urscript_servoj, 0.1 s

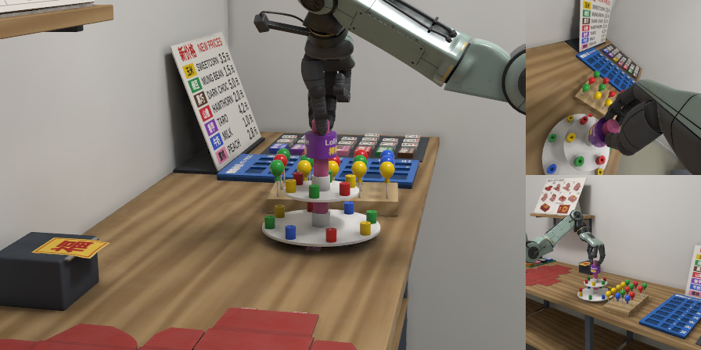R joints -2 28 92 -40 -111 69, 652 -99 1056, 0 0 -100, 10 -99 0, 20, tips 14 36 148, 32 74 149, 7 77 150, -14 52 67. Torso joints 777. Base. Camera 317 1330 1324, 28 -93 -24, -96 -29 -2
servoj([-0.0394, 0.4852, 1.6050, -0.6979, -1.9386, 1.1974])
rq_move(210)
set_thumb([0.014, 0.036, 0.148])
set_index([0.032, 0.074, 0.149])
set_middle([0.007, 0.077, 0.150])
set_ring([-0.014, 0.052, 0.067])
set_torso([0.777])
set_base([0.000, 0.000, 0.0000])

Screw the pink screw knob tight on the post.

servoj([-0.0390, 0.4875, 1.6010, -0.6977, -1.9447, 1.2040])
rq_move(207)
set_index([0.032, 0.076, 0.149])
set_ring([-0.014, 0.052, 0.068])
